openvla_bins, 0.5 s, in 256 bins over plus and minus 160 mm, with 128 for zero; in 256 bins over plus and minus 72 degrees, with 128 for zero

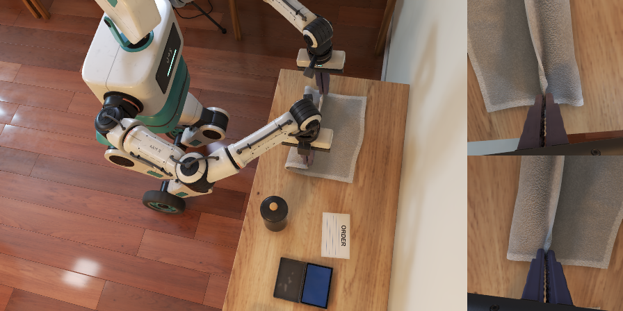R 218 12 1244, 18 43 89, 95 17 -28, 4. L 284 -208 1337, 24 44 86, -93 -14 33, 4. Base. Camera 1207, -13 -42 -90

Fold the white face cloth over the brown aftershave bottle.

128 128 128 128 128 128 48 128 128 128 128 128 128 48 128 128 128
